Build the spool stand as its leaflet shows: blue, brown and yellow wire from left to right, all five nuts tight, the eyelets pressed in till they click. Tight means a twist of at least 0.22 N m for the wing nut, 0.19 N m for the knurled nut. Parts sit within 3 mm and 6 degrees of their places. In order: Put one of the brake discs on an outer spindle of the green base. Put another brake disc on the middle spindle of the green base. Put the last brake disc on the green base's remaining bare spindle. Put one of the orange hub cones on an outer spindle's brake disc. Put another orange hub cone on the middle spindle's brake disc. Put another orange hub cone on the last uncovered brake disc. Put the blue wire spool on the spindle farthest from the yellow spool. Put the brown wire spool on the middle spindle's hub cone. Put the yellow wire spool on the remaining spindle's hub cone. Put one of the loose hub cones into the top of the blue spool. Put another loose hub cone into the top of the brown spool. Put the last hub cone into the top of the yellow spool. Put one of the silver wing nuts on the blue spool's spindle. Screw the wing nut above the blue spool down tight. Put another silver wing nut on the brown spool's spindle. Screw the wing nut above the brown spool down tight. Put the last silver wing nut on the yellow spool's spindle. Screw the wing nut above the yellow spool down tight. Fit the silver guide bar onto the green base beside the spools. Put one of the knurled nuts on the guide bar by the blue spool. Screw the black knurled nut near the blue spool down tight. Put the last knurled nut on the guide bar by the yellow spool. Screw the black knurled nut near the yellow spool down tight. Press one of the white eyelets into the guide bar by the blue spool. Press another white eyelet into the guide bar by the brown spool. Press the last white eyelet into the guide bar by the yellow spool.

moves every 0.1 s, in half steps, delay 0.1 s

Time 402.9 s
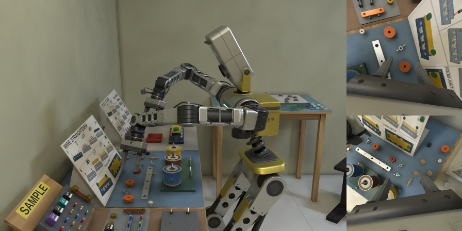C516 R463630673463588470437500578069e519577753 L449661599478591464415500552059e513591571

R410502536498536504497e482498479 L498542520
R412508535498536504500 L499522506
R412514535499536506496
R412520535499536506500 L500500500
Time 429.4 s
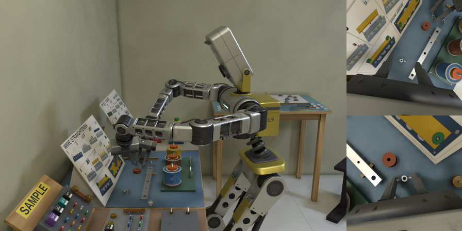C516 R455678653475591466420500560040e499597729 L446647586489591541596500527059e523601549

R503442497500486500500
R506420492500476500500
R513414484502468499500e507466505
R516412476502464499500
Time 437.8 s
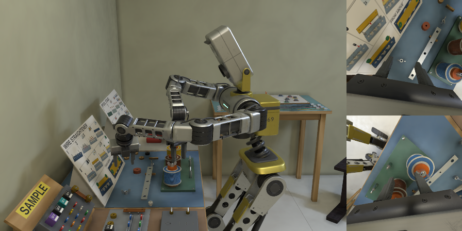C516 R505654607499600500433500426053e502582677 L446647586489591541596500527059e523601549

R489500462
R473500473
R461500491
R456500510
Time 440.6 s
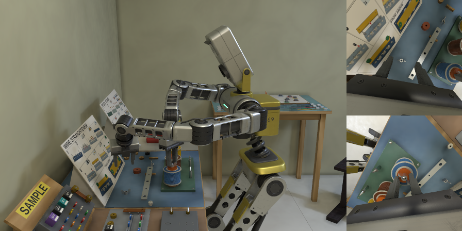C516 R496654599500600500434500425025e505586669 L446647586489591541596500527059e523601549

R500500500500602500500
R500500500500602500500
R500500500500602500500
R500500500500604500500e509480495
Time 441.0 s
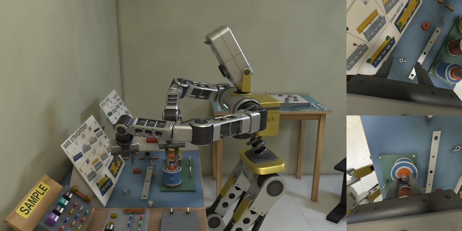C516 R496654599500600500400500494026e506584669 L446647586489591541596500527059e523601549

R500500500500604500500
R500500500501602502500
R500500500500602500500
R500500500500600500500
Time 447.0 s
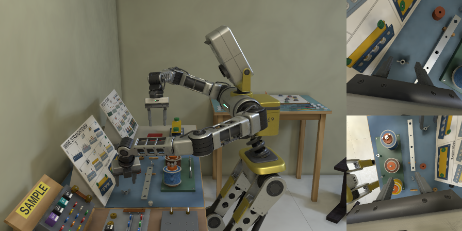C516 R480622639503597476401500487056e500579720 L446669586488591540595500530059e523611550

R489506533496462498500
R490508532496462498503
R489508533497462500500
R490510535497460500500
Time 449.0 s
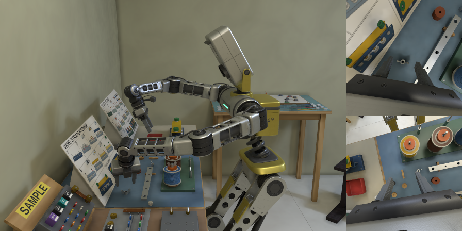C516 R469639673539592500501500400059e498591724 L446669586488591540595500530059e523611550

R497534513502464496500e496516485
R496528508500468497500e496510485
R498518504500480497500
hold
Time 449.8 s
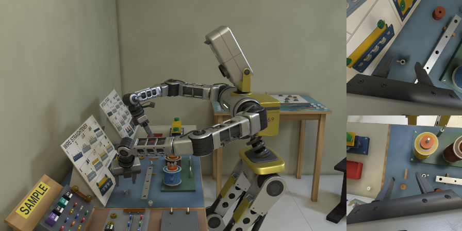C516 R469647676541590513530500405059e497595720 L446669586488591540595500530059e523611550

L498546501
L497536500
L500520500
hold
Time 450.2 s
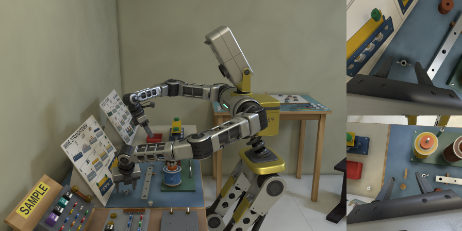C516 R469647676541590513530500405059e497595720 L446678586488591540595499530059e523616552

hold
L500500500500498500473
hold
hold
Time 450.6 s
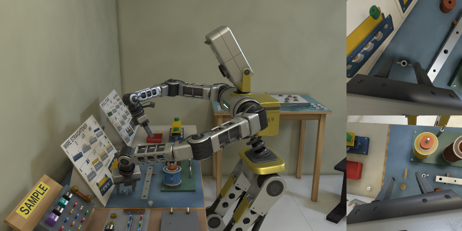C516 R469647676541590513530500405059e497595720 L446678586488591540595500530041e523616552

hold
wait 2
L501472502500494500500
L504440505500488500500
L517418514498478501500
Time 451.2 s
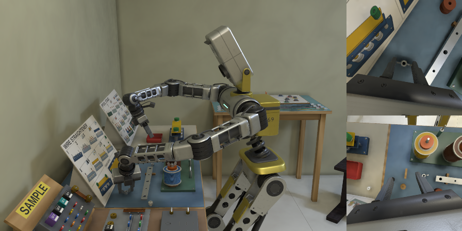C516 R468647676541590513530500405059e497595720 L446676586487591540595499532041e523615551

L532416528500468500500
L546420540500464500500
L555430550502462499500e532452463
L563440557502462499500
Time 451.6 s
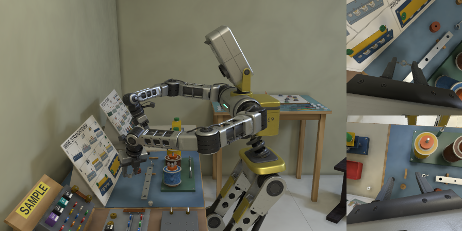C516 R469647676541590513530500405059e497595720 L452659592478591536586501551041e530606542

L566448560502464499500
L570456562502464499500
L571462563502462499500
L574468563500462500500
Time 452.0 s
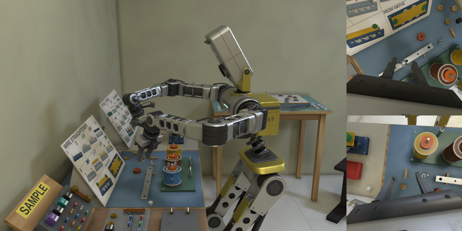C516 R469647676541590513530500405059e497594720 L464648603470591530571500571041e534597537

L575474565499464498500
L575480565500464497500e476462530
L575488565502462499500e468466543
L573504562502464499500e461476550
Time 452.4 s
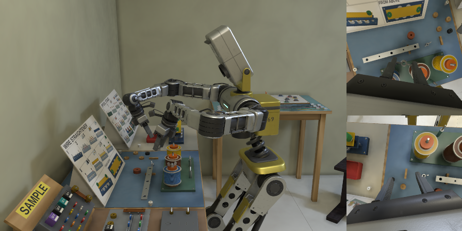C516 R469647676541590513530500405059e497594720 L482641618462591519546501589041e531590541

L566518557502466499500
L544530537500474500500
L521536516500484500500
L507526505
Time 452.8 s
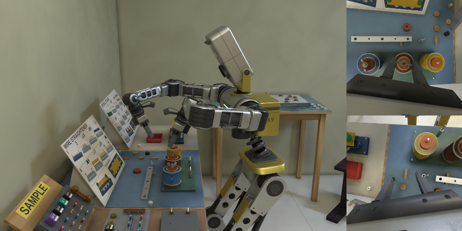C516 R469647676541590513530500405059e497595720 L495643629459591511526500597041e523587553

hold
hold
hold
L500506500
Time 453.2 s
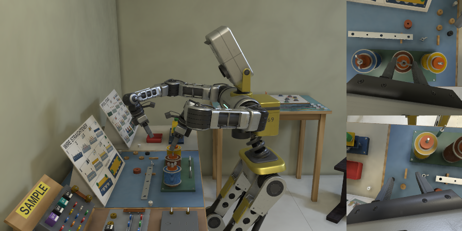C516 R469647676541590513530500405059e497595720 L496647630459591509521500598041e522588554

L500512503
L500514503
L500514500
L500514500
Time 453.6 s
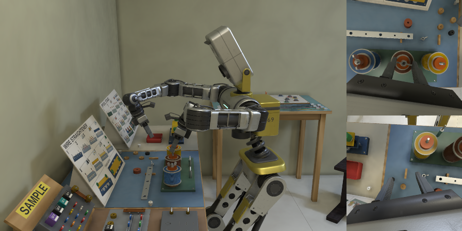C516 R469647676541590513530500405059e497595720 L496649631459591509521500598041e521590554

L500512500
L500506500
hold
hold
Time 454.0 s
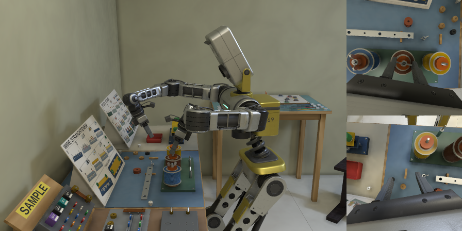C516 R469647676541590513530500405059e497595720 L496652630459591509521500598041e521591554

L500504500
L500508500500500500515
L501506502500500500513
L503502500500500497500
L519502495497500484500
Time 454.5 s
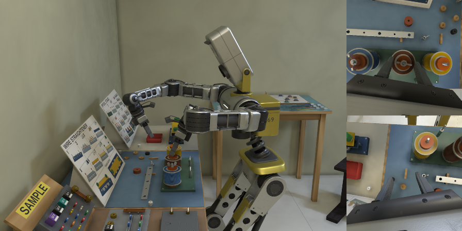C516 R469647676541590513530500405059e497595720 L496653630459591509521500598055e521592554

L535502489493498470500
L536500478492500462500
L529500466492500462500
L510500455492500462500
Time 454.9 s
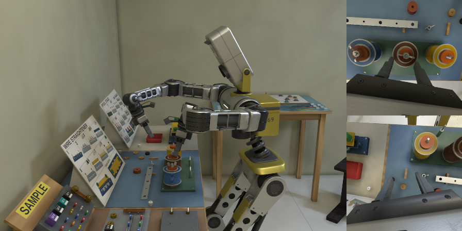C516 R469647676541590513530500405059e497595720 L502653628476597505521500598054e521591554

L488500455493500464500
L471500465496500477500
L458502478
L452500493497500500500
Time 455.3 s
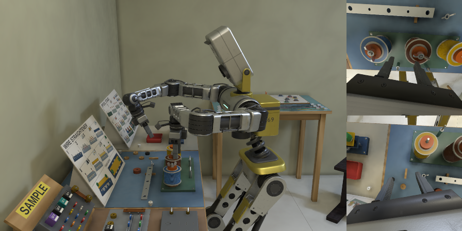C516 R469647676541590513530500405059e497595720 L502653620499600501521499598054e523593550

L453500506e485494523
L457500520
L470500533
L492500538
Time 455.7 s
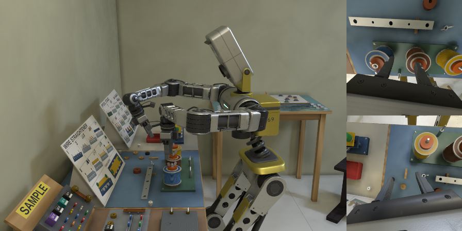C516 R469647676541590513530500405059e497594720 L491653620501600500521500598053e520592554

L512500537
L530500527
L543500514
L546500496
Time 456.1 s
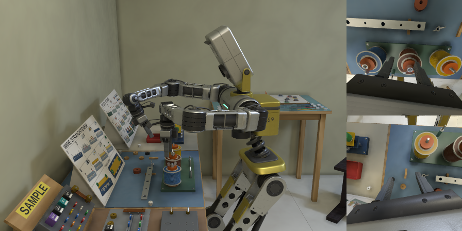C516 R468647676541590513530500405059e497595720 L493653627500600499521501598053e518592559

L544500481
L528500468
L508502462
L488502463
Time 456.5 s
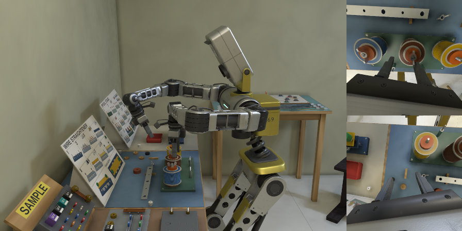C516 R469647676541590513530500405059e497595720 L501653624499600500521500598054e521592554

L470502470
L457500486
L453500503
L457500520
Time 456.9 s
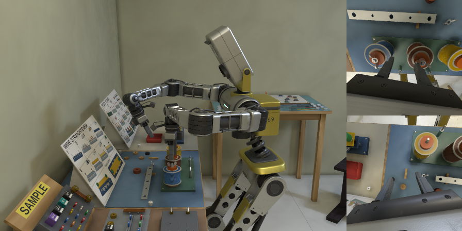C516 R469647676541590513530500405059e497595720 L496654618501600500521500598054e522593551

L469500534
L492500538
L512500537
L529500528
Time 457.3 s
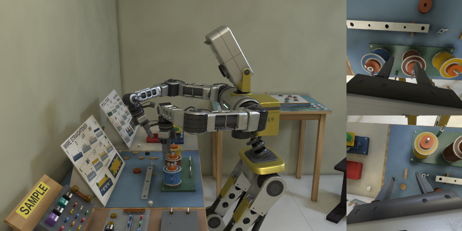C516 R468647676541590513530500405059e497595720 L490654623500600499521501598053e518593558

L541500515e503488497
L546500496e512490480
L545500478
L527502467
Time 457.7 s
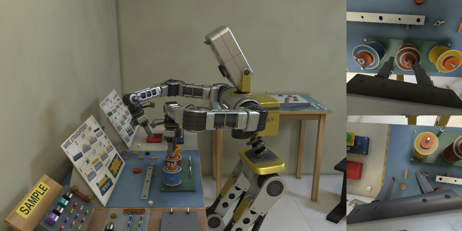C516 R468647676541590513530500405059e497595720 L497654627500600500521500598054e519592558

L508502462
L487502466
L471502472
L457500486
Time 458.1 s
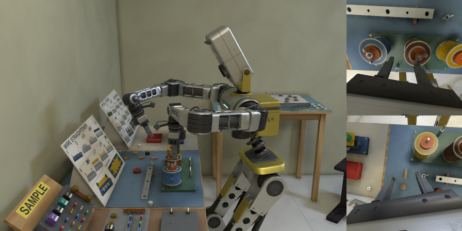C516 R469647676541590513530500405059e497595720 L500654620500600500521500598054e522592552

L453500503
L457500520
L470500533
L492500538
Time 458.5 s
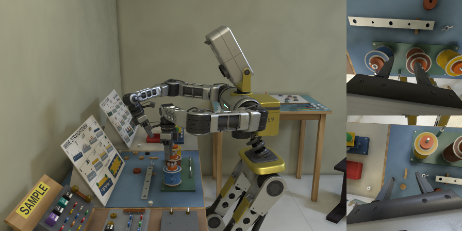C516 R469647676541590513530500405059e497595720 L491654620500600500521500598053e520593554

L512500537
L530500527
L543500514
L546500496
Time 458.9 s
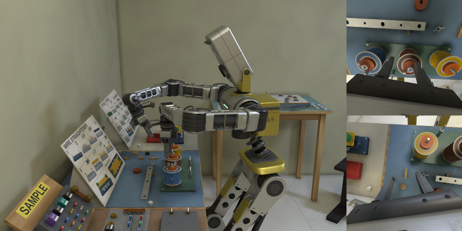C516 R468647676541590513530500405059e497595720 L493654626500600499521501598053e518593559

L544500481
L528500468
L508500462
L488500463
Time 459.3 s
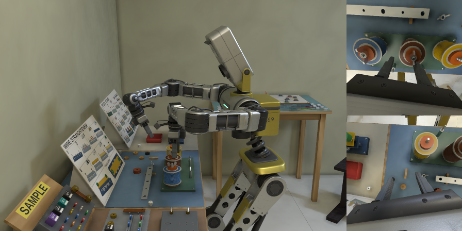C516 R469647676541590513530500405059e497595720 L501654623499600500521500598054e521593554

L470502470
L457502486
L453500503
L457500520e480496532
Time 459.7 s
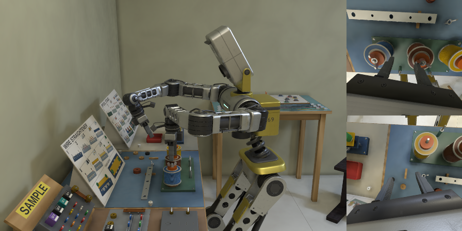C516 R469647676541590513530500405059e497595720 L496654618500600500521500598054e522594551

L469500534e478494536
L492500538e481496534
L512500537e488496523
L530500527
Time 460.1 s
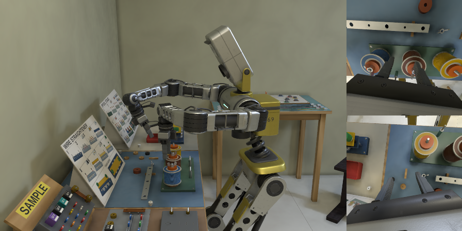C516 R468647676541590513530500405059e497594720 L490654623500600499521501598053e518593558

L540500516500500500486
L530500511
L516502507499500498487
L507502512502500499500
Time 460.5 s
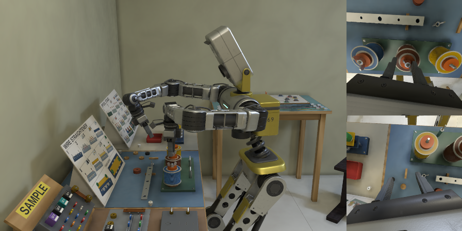C516 R468647676541590513530500405059e497595720 L496654628500600499521501598039e518592560

L502502509
L501500507
hold
hold
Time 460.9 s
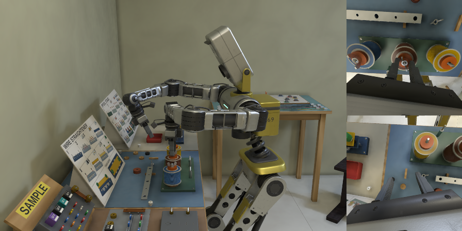C516 R469647676541590513530500405059e497595720 L497655630500600500521500598026e517592561

hold
L500500500500542500500
L500500500500586500500
L500500500500602500500
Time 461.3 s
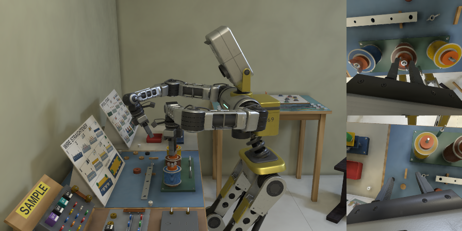C516 R469647676541590513530500405059e497595720 L497655630500600500541500591026e517593561

L500500500500602500500
L500500500500604500497
L500500500500600500496
L500500500500574500500
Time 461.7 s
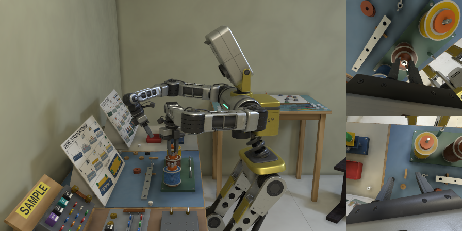C516 R469647676541590513530500405059e497595720 L497655630500600500589500546024e517595561

L500500500500548500503
L500500500500536500500
L500500500500534500500e500494503
L500500500500534500500
